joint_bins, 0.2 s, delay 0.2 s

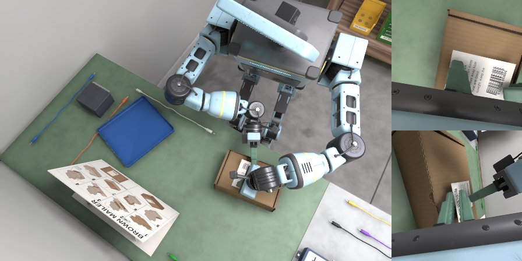R joints 120 13 -105 121 18 -81 19, 506 69 98, 84 35 -42, 45 2 90, 10. L joints 116 20 -80 72 97 -82 -39, 606 48 90, 0 -34 -94, -100 0 -1, 0. Torso joints 385. Base. Camera 908 50 1232, -36 -20 -91, -40 92 -5

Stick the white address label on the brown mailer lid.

131 120 130 131 140 111 124 23 128 128 128 128 128 128 128 1 128 128 128 128
